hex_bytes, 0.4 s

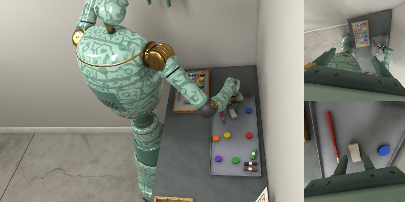R 163 1349 1093, -1 100 0, 98 1 20, 42. L -138 752 1385, 0 100 0, 84 0 -54, 110. Base. Camera 1390, -17 72 68, 97 23 0

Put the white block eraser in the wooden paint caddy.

80A8248968017FF81D9E6800800800800800800000800800800
